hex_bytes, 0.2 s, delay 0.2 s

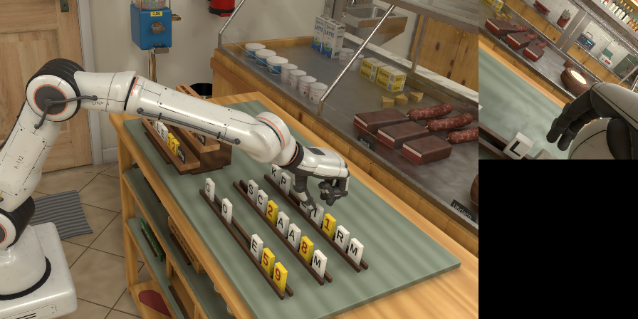R 240 692 1006, 21 97 11, 86 -23 46, 24, tips 21 44 177, 34 89 178, 9 89 178, -14 57 94, -31 55 85. Base. Camera 784, 3 51 86, 100 -6 0

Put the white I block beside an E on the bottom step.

7F77EA854800800800E8F80081A8008007E68008007DA800800800800800800800800800800
